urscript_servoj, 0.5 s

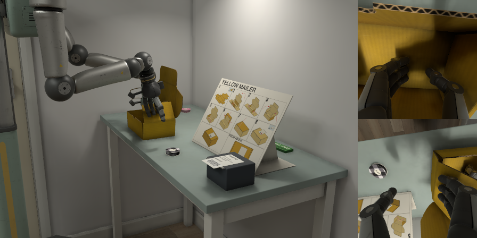R joints -4 4 -6 110 -21 -91 -56, 478 -189 125, 25 -3 -97, 10 99 0, 91, tips 0 -55 145, 23 52 147, 0 53 147, -23 54 147. L joints 29 -3 -28 53 -48 -75 -22, 535 23 21, 0 0 -100, 9 100 0, 35, tips 0 27 145, 23 -25 146, 0 -26 147, -23 -26 147. Torso joints 924. Base. Camera -198 -1560 526, 48 84 -27, 87 -49 0
servoj([-0.0760, 0.0614, -0.1091, 1.9151, -0.3648, -1.5825, -0.9857]) # right
rq_move(71) # right
set_thumb([0.000, -0.055, 0.145]) # right
set_index([0.023, 0.052, 0.147]) # right
set_middle([0.000, 0.053, 0.147]) # right
set_ring([-0.023, 0.054, 0.147]) # right
servoj([0.5066, -0.0519, -0.4900, 0.9268, -0.8371, -1.3165, -0.3781]) # left
rq_move(185) # left
set_thumb([0.000, 0.027, 0.145]) # left
set_index([0.023, -0.025, 0.146]) # left
set_middle([0.000, -0.026, 0.147]) # left
set_ring([-0.023, -0.026, 0.147]) # left
set_torso([0.924])
set_base([0.000, 0.000, 0.0000])

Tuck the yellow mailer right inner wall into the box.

servoj([-0.0309, 0.0352, -0.1389, 1.8428, -0.3580, -1.6089, -0.9723]) # right
rq_move(169) # right
set_thumb([0.000, -0.022, 0.142]) # right
set_index([0.023, 0.034, 0.146]) # right
set_middle([0.000, 0.035, 0.146]) # right
set_ring([-0.023, 0.036, 0.147]) # right
servoj([0.5124, -0.0499, -0.5071, 0.8982, -0.8157, -1.2928, -0.3878]) # left
rq_move(187) # left
set_thumb([0.000, 0.025, 0.145]) # left
set_index([0.023, -0.026, 0.147]) # left
set_middle([0.000, -0.027, 0.147]) # left
set_ring([-0.023, -0.025, 0.147]) # left
